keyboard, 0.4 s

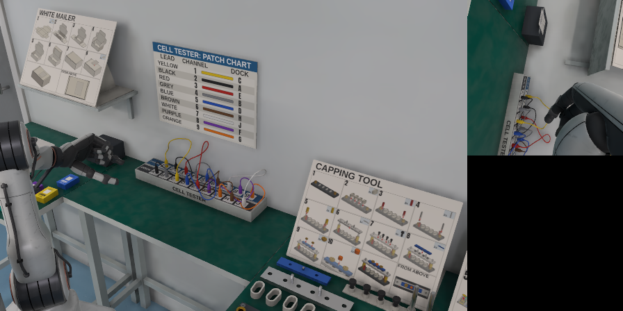R -391 808 1345, 87 49 7, -4 -7 100, 56, tips 22 14 177, 21 120 178, 8 62 106, -14 57 94, -30 55 85. Base. Camera 983, 0 49 87, 100 1 0

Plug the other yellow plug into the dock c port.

> a3 r3 s5 z2 thumb -1 -1 0
